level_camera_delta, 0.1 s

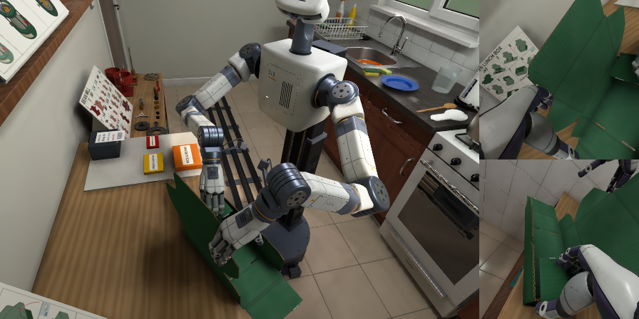R -38 709 628, 0 100 -2, 13 -2 -99, 74, tips 26 1 125, 23 90 125, 6 89 124, -13 91 122, -28 93 108. L 28 594 390, 8 100 1, 97 -9 23, 91, tips 15 6 125, 21 -100 125, 4 -100 125, -12 -101 122, -28 -99 105. Base. Camera 1654, 3 64 77, 100 -5 0

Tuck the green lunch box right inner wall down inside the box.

R498506499500500500485t497504501i500500500m500500500r500501500l500500500 L499501499500500500499t500500500i500500500m500500500r500499500l500499500 B500500500
